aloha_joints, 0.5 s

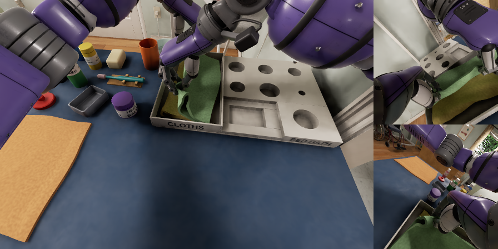R joints 117 25 -74 100 95 -68 -18, 479 64 82, 0 0 -100, 0 100 0, 0, tips 12 46 121, 23 57 126, 4 62 125, -13 53 122. L joints 114 20 -56 55 95 -88 -58, 636 63 83, 0 0 -100, 1 100 0, 0, tips 19 -47 121, 27 -61 126, 4 -61 125, -13 -55 122. Torso joints 264. Base. Head 8 56. Camera 198 10 354, 55 8 -83, 14 -99 0
[1.997, 0.345, -0.973, 0.966, 1.657, -1.541, -1.010, 0.00, 0.019, -0.047, 0.121, 0.027, -0.061, 0.126, 0.004, -0.061, 0.125, -0.013, -0.055, 0.122, 2.046, 0.442, -1.290, 1.754, 1.653, -1.188, -0.307, 0.00, 0.012, 0.046, 0.121, 0.023, 0.057, 0.126, 0.004, 0.062, 0.125, -0.013, 0.053, 0.122, 0.264, 0.000, 0.000, 0.000, 0.138, 0.978]

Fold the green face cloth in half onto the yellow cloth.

[1.965, 0.364, -0.974, 0.974, 1.645, -1.526, -1.028, 0.00, 0.019, -0.071, 0.108, 0.020, -0.040, 0.117, 0.005, -0.053, 0.122, -0.013, -0.055, 0.122, 2.017, 0.423, -1.309, 1.743, 1.618, -1.163, -0.309, 0.00, 0.019, 0.071, 0.108, 0.019, 0.035, 0.116, 0.005, 0.051, 0.121, -0.013, 0.053, 0.122, 0.264, 0.000, 0.000, 0.000, 0.138, 0.975]
